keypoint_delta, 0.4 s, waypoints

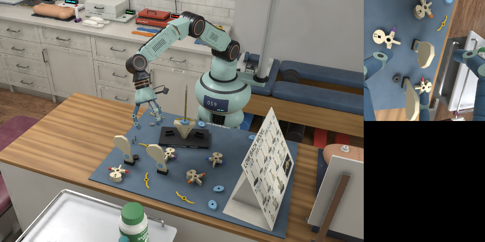R -96 831 1180, 28 83 -47, -52 -28 -81, 102, tips 0 -62 147, 50 29 147, -50 29 147. Base. Camera 1054, 2 57 82, 100 -3 0

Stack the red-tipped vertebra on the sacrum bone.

R424524555446508433459446472t500504500i501500500m500500500 B500500500
